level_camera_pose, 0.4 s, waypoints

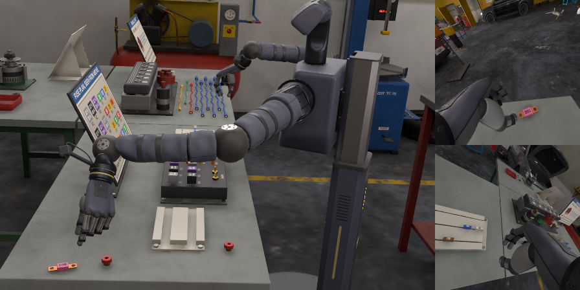R 57 571 2167, 0 100 0, -90 0 44, 23, tips 14 28 124, 24 66 125, 6 65 125, -10 40 66, -22 39 60. L -302 661 1114, -35 93 -12, -34 -1 94, 20, tips 15 -22 124, 15 -71 125, 6 -43 75, -10 -40 66, -21 -39 59. Base. Camera 1554, 2 35 94, 100 -5 0
R514643792500600500410500544023t500500500i500500500m500500500r500500500l500500500 L425665528465593488466499594020t500500500i500500500m500500500r500500500l500500500 B500500500

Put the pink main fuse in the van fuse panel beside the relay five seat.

Rl500500499 L420676527465593488467500594020
